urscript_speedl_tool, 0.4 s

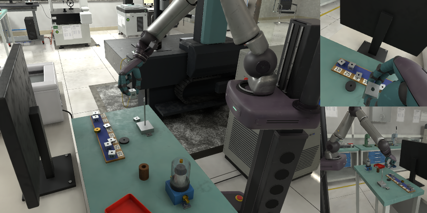R -109 416 904, 14 94 -31, -91 0 -41, 20, tips 14 29 124, 23 63 125, 6 64 125, -10 41 56, -22 42 51. Base. Camera 1455, 1 47 88, 100 -1 0

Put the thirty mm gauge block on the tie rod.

speedl(in_tool([-0.001, -0.044, -0.006, -0.02, 0.00, 0.02]), a=5)
rq_move(242)
set_thumb([0.002, 0.007, -0.004])
set_index([0.000, 0.000, 0.000])
set_middle([0.001, -0.003, -0.001])
set_ring([0.000, 0.000, 0.000])
set_little([0.000, 0.000, 0.000])
set_base([0.000, 0.000, 0.000])
